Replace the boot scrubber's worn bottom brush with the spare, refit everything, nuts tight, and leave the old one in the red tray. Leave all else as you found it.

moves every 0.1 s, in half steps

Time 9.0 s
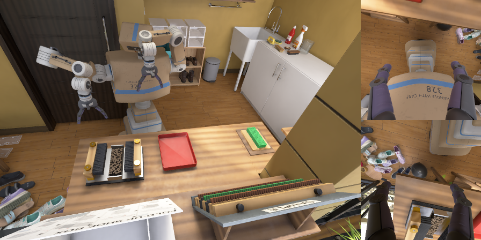C543 R389690450500600500592500539126t500426646i500574647e343612478 L467657492500600500408500461126t500575646i500426647e498594541

R502498504 L502498504
hold
L502500504
Re500496496 Le504496491
R501498502e499492494 Le510492488
Re501490493 Le511490486
Re500490491 Le511488486
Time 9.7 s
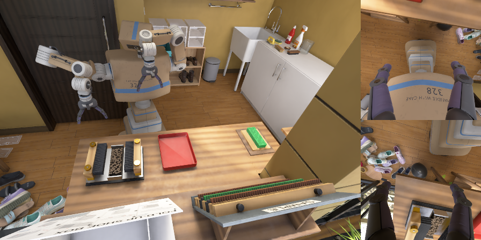C543 R389690450500600500592500539126t500426646i500574647e343611478 L467657492500600500408500461126t500575646i500426647e500593539

Re500488491 Le513486485
Re500486491 Le515486481
Re499484489 Le515484481
Re501482488 L502500504e514482479
Re501480488 Le516480479
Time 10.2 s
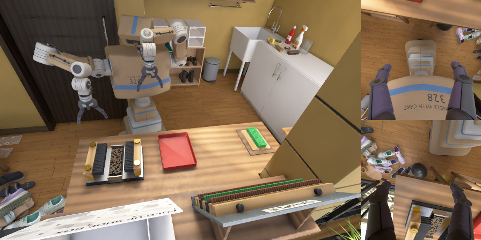C543 R389690450500600500592500539126t500426646i500574647e343606475 L467657492500600500408500461126t500575646i500426647e505588535

Re502478486 Le514480479
Re502476486 Le513478478
Re504478485 Le512478479
Re504478485 Le510478479
Re504478487 Le508480480
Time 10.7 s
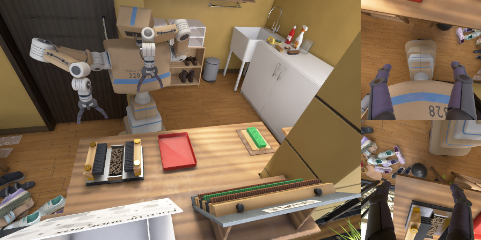C543 R389690450500600500592500539126t500426646i500574647e343600472 L467657492500600500408500461126t500575646i500426647e509582530

Re504478487 Le508482480
Re506480486 Le506482481
Re506478486 Le505480482
Re506478486 Le503480483
Re506480486 Le503482483
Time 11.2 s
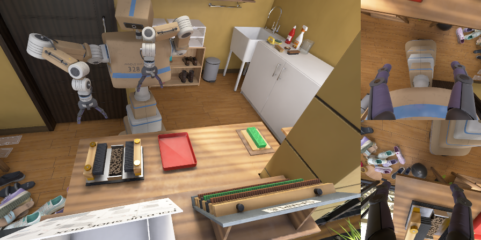C543 R389690450500600500592500539126t500426646i500574647e345594468 L467657492500600500408500461126t500575646i500426647e511576525

Re506482486 Le501482484
Re509480487 Le501482484
Re509480487 Le501482484
Re509482487 Le498482483
Re509482487 Le499482485
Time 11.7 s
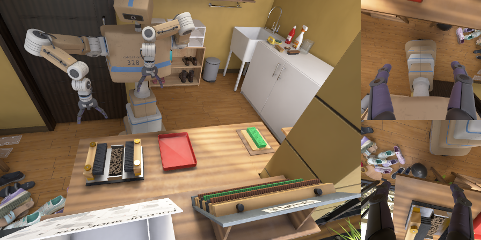C543 R389690450500600500592500539126t500426646i500574647e347589465 L467657492500600500408500461126t500575646i500426647e512571521

Re509480487 Le497482486
Re510482488 Le497484486
Re510484488 Le497486486
Re506488490 L501496502e496488488
Re505490493 Le497490490
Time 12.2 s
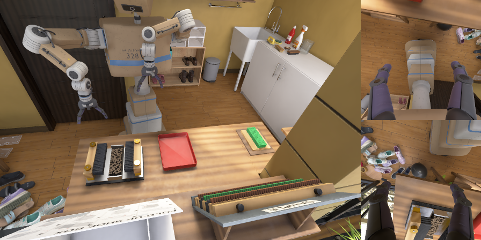C543 R389690450500600500592500539126t500426646i500574647e350584462 L467657492500600500408500461126t500575646i500426647e512567518

R500494504 L502496504
Re503494496 Le497494495
hold
hold
R501496502
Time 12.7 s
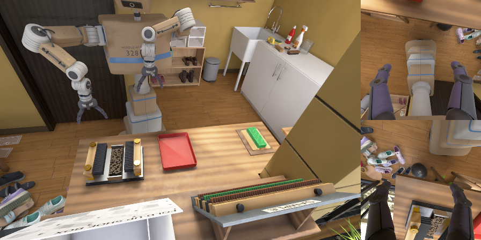C543 R388690450500600500592500539126t500426646i500574647e350583461 L467657492500600500408500461126t500575646i500426647e512565517

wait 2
R502496504
hold
Rt500502500i500498500
R501496497500508500500t500512500i500488500 L512500505500498500500
R502494486500522500500e496512497 L529502510500494500500
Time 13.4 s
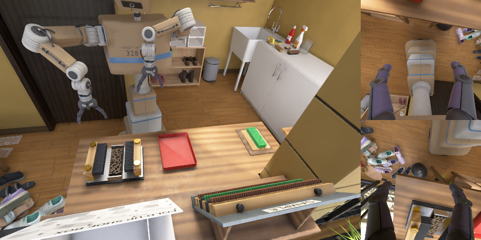C543 R389690450500600500593500538122t500430647i500569647e350582461 L468657493500600500408500460126t500575646i500426647e512565517

R502490472500540500500t500510499i500490499e490524498 L555508515500486500500
R503488461498558501500t500507499i500490499e487534497 L577514520500480500500
R503486452498572501500t500506500i500489500e496538496 L591518522500476500500
R503484447500578500500t500505500i500488500e505526493 L597518523500474500500
R502484445500582500500t500506500i500488500e520512490 L602520525500472500500
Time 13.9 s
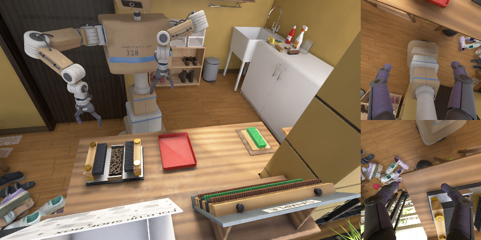C543 R389687438500600501599500483090t500444646i500551647e348590460 L488662497499600500417500444126t500575646i500426647e531567520

R503484443498580501500t500507500i500488500 L602520525499472498500
R502484441498582501500t500508500i500488500 L603520527501472497500
R503484443498580501500t500508500i500488500 L599518524502474499500
R501486444498582501500t500508500i500488500 L602520525500474500500
R504484445498582501500t500508500i500495500e546504484 L602520525499474498500
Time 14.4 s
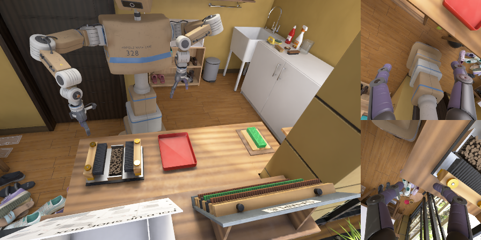C543 R389684420500600501554501416058t500457646i500532647e358592457 L517668504499600500436500423126t500575646i500426647e557573534

R503484447500580500500t500510500i500495500e550502484 L599520524499474498500
R503484443498582501500t500512500i500496500e559506484 L601520523500472500500
R503486452498570501500t500508500i500498500 L589518523500476500500
R502488459498560501500t500512497i500480494 L580514521501480497500
R501490470497542499500t500504500i500499500 L556510514501486497500e521506528
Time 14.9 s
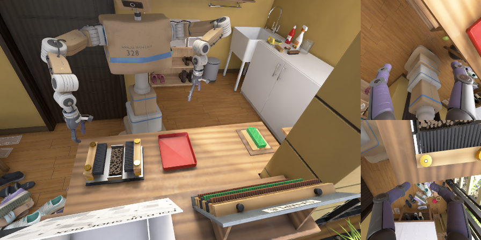C543 R390681408500600501496501400036t500471645i500524646e369593454 L539673508500600500452500412126t500575646i500426647e568577546

R499492485498526501500 L533504508500490500500
R497494495498514501500 L514500506
hold
L499498503499500498500
hold
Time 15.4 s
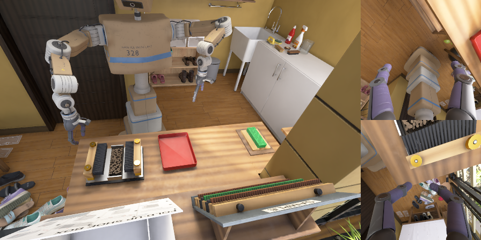C543 R390680405500600500483500401037t500473646i500527647e372594453 L544674510500600500457500410126t500575646i500426647e570578549

hold
hold
L499496503
R499494507 L497494504
hold
hold
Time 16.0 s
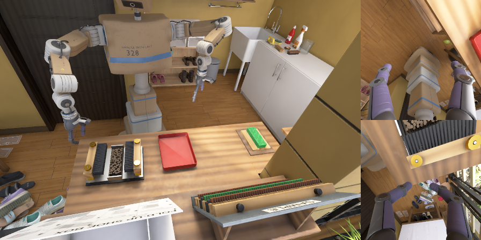C543 R390680405500600500484500401037t500473646i500527647e371594454 L544674510500600500457500410126t500575646i500426647e570577549

hold
B502500501
B507499502
L501498502 B516497505
B524495508
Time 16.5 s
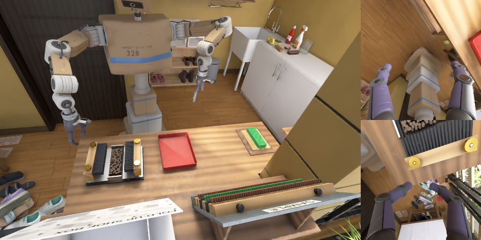C543 R392680403500600500484500401037t500473646i500527647e373594450 L545674508500600500457500410126t500575646i500426647e571577547

B531495510
B536494511
B538494511
B537494511
B534494511
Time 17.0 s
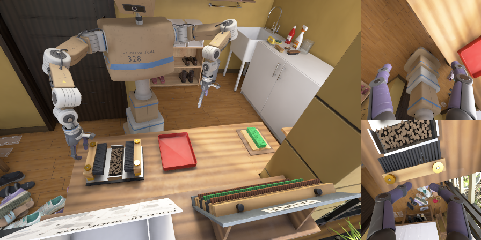C543 R403680382500600500488500401037t500473646i500527647e382594430 L552674493500600500461500408126t500575646i500426647e576577534

B529495509
B522496507
B513498504
hold
hold
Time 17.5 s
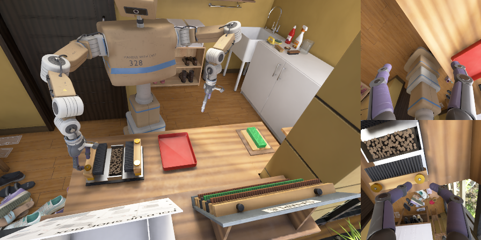C543 R409680371500600500491500400037t500473646i500527647e386593419 L555674486500600500463500407126t500575646i500426647e579577528

R497512508500498500500
R498534505500496500500
R499542503500496500500
R497538504
R498530505
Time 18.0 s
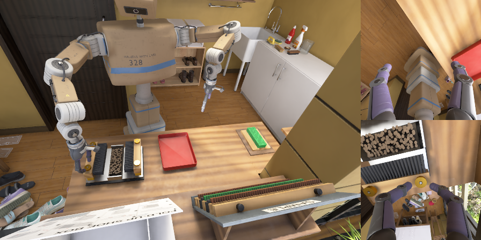C543 R409688372500600500493500400037t500473646i500527647e387599418 L555674486500600500463500407126t500575646i500426647e579577527

R498520505
R500510504
R500502504
hold
hold
